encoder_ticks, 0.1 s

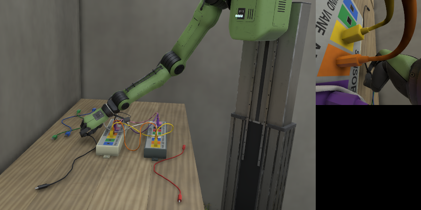R joints 9 27 47 -10 -15, 490 -508 24, 14 -59 -79, 98 18 4, 2, tips 18 34 107, 18 57 108, 7 44 63, -10 42 56. Torso joints 934. Base. Camera 1180 641 543, -67 -69 -27, -72 69 4
2152,2356,2577,1940,1873,2,18,34,107,18,57,108,7,44,63,-10,42,56,934,0,0,2048

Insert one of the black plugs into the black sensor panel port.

2113,2396,2648,1950,1876,0,19,43,101,20,48,103,7,45,62,-11,43,55,935,0,0,2048
